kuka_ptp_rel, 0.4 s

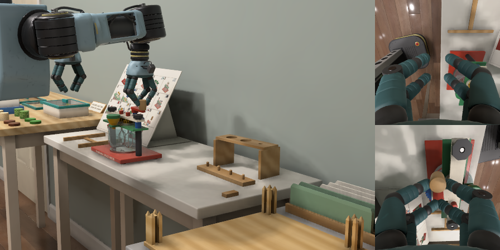R joints 96 5 -100 65 -79 84 71, 524 16 183, -1 1 -100, -98 21 1, 16, tips 19 -15 129, 19 16 130, -19 5 127, -19 -4 127. L joints 125 62 -122 122 -77 82 43, 399 237 221, 0 0 -100, 98 -20 0, 22, tips 19 19 131, 19 -19 131, -19 -19 131, -19 19 131. Torso joints 717. Base. Camera -625 -1356 430, 70 70 -18, 71 -71 0

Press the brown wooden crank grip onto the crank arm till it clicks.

R: PTP_REL {A1 0.69, A2 0.28, A3 0.37, A4 0.63, A5 0.29, A6 0.52, A7 0.36}
R: GRIP(0.9)
L: PTP_REL {A1 0.15, A2 0.15, A3 0.02, A4 0.43, A5 -0.07, A6 0.05, A7 0.31}
